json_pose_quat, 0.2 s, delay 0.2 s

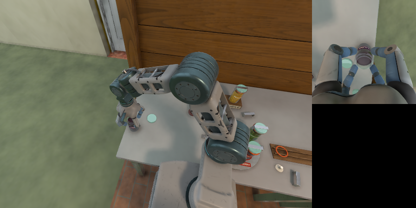R 328 384 101, 0 0 -100, 68 73 0, 59, tips 0 -40 157, 39 0 158, 0 39 157, -39 0 158. Base. Camera 10 180 757, 56 13 -82, 23 -97 0
{"arm": {"position": [0.328, 0.384, 0.101], "rotation": [0.002, -0.366, -0.931, 0.001], "gripper": 0.059, "thumb": [0.000, -0.040, 0.157], "index": [0.039, 0.000, 0.158], "middle": [0.000, 0.039, 0.157], "ring": [-0.039, 0.000, 0.158]}, "base": [0.000, 0.000, 0.000]}

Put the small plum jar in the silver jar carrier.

{"arm": {"position": [0.328, 0.385, 0.095], "rotation": [0.002, -0.366, -0.931, 0.000], "gripper": 0.038, "thumb": [0.000, -0.033, 0.156], "index": [0.031, 0.000, 0.156], "middle": [0.000, 0.032, 0.156], "ring": [-0.031, 0.000, 0.156]}}
